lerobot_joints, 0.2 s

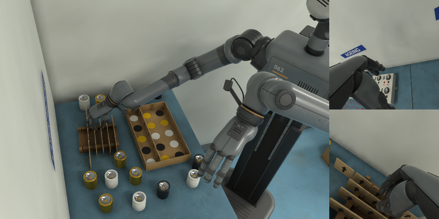R joints -1 42 6 82 21 -53 35, 511 -615 106, 2 -3 -100, 79 -61 4, 13, tips 16 32 124, 25 62 124, 6 61 124, -13 40 67. L joints 101 42 -64 74 -107 87 -127, 619 -20 535, 0 0 -100, -100 0 0, 96, tips 17 13 122, 29 -106 123, 6 -107 125, -18 -107 121. Torso joints 785. Base. Camera 1102 118 1186, -58 -39 -71, -63 77 9
{"right_j1.pos": -1.3, "right_j2.pos": 42.2, "right_j3.pos": 6.3, "right_j4.pos": 81.6, "right_j5.pos": 20.7, "right_j6.pos": -53.0, "right_j7.pos": 34.7, "right_grip.pos": 13, "right_thumb_x.pos": 16.3, "right_thumb_y.pos": 32.3, "right_thumb_z.pos": 123.8, "right_index_x.pos": 24.8, "right_index_y.pos": 61.6, "right_index_z.pos": 124.4, "right_middle_x.pos": 5.6, "right_middle_y.pos": 61.2, "right_middle_z.pos": 124.2, "right_ring_x.pos": -13.1, "right_ring_y.pos": 40.2, "right_ring_z.pos": 66.6, "left_j1.pos": 101.2, "left_j2.pos": 42.0, "left_j3.pos": -63.5, "left_j4.pos": 74.4, "left_j5.pos": -107.4, "left_j6.pos": 86.8, "left_j7.pos": -126.8, "left_grip.pos": 100, "left_thumb_x.pos": 16.9, "left_thumb_y.pos": 12.6, "left_thumb_z.pos": 122.0, "left_index_x.pos": 29.1, "left_index_y.pos": -106.0, "left_index_z.pos": 123.5, "left_middle_x.pos": 5.6, "left_middle_y.pos": -106.9, "left_middle_z.pos": 124.6, "left_ring_x.pos": -18.0, "left_ring_y.pos": -107.0, "left_ring_z.pos": 121.0, "t1.pos": 785.5, "forward.pos": 0.0, "left.pos": 0.0, "turn_left.pos": 0.0}

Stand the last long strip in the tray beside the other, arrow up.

{"right_j1.pos": 7.1, "right_j2.pos": 43.4, "right_j3.pos": 4.0, "right_j4.pos": 69.7, "right_j5.pos": 22.7, "right_j6.pos": -49.7, "right_j7.pos": 32.0, "right_grip.pos": 13, "right_thumb_x.pos": 16.4, "right_thumb_y.pos": 32.6, "right_thumb_z.pos": 123.4, "right_index_x.pos": 25.3, "right_index_y.pos": 62.5, "right_index_z.pos": 124.9, "right_middle_x.pos": 5.6, "right_middle_y.pos": 61.9, "right_middle_z.pos": 124.3, "right_ring_x.pos": -13.3, "right_ring_y.pos": 40.3, "right_ring_z.pos": 66.1, "left_j1.pos": 101.2, "left_j2.pos": 42.1, "left_j3.pos": -63.5, "left_j4.pos": 74.4, "left_j5.pos": -107.4, "left_j6.pos": 86.9, "left_j7.pos": -126.8, "left_grip.pos": 100, "left_thumb_x.pos": 16.8, "left_thumb_y.pos": 12.6, "left_thumb_z.pos": 122.0, "left_index_x.pos": 29.1, "left_index_y.pos": -106.0, "left_index_z.pos": 123.5, "left_middle_x.pos": 5.6, "left_middle_y.pos": -106.9, "left_middle_z.pos": 124.6, "left_ring_x.pos": -18.0, "left_ring_y.pos": -107.0, "left_ring_z.pos": 121.0, "t1.pos": 785.5, "forward.pos": 0.0, "left.pos": 0.0, "turn_left.pos": 0.0}
